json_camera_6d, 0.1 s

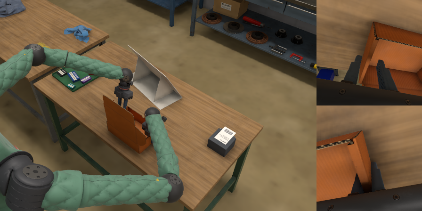R -40 204 1826, -4 73 69, 75 48 -46, 9. L -222 8 1901, -15 88 46, 78 39 -49, 32. Base. Camera 2251, 1 -70 -71
{"right": {"position": [-0.040, 0.204, 1.826], "rotation": [0.661, -0.495, 0.564, 0.749, 0.477, -0.460], "gripper": 0.009}, "left": {"position": [-0.222, 0.008, 1.901], "rotation": [0.611, -0.285, 0.738, 0.777, 0.391, -0.493], "gripper": 0.032}, "base": [0.000, 0.000, 0.000]}

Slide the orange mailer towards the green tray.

{"right": {"position": [-0.040, 0.213, 1.832], "rotation": [0.664, -0.487, 0.566, 0.746, 0.478, -0.464], "gripper": 0.000}, "left": {"position": [-0.213, 0.017, 1.919], "rotation": [0.611, -0.294, 0.735, 0.762, 0.468, -0.447], "gripper": 0.032}, "base": [0.000, 0.000, 0.000]}
